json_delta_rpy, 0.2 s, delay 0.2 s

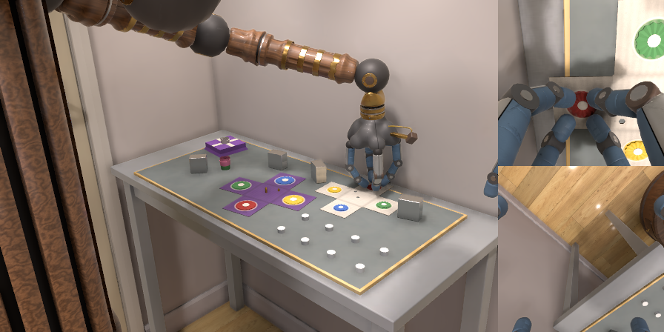R 483 -573 242, 0 0 -100, 0 100 0, 195, tips 0 -110 179, 109 0 179, 0 109 179, -109 0 179. L 758 -40 31, 7 0 -100, -67 -74 -4, 26, tips 0 23 179, 22 0 179, 0 -23 179, -23 0 179. Camera -241 -773 598, 57 72 -39, 76 -64 -7

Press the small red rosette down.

{"left": {"position": {"x": -7.6, "y": -8.0, "z": 0.5}, "rotation": {"roll": 0.3, "pitch": 2.1, "yaw": 0.0}, "thumb": {"thumb_x": 0.0, "thumb_y": -1.0, "thumb_z": -0.1}}}
